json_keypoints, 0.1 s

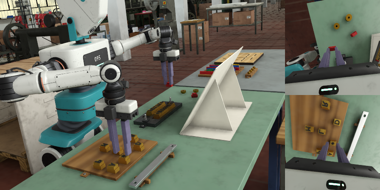R 453 -401 48, 0 0 -100, 100 -8 1, 33. L 380 275 79, 0 0 -100, 99 -13 0, 21. Camera 908 -1158 496, -41 86 -30, 91 40 -10
{"right": {"points": [452.1, -400.1, 167.7, 426.1, -398.5, 47.6, 479.2, -402.6, 47.9]}, "left": {"points": [379.6, 275.2, 199.4, 400.3, 272.6, 79.5, 359.8, 278.0, 79.4]}}

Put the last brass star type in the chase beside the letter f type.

{"right": {"points": [453.1, -399.1, 157.7, 427.1, -397.3, 37.6, 480.2, -401.8, 37.9]}, "left": {"points": [379.6, 275.3, 199.3, 395.9, 273.3, 79.4, 364.2, 277.5, 79.3]}}
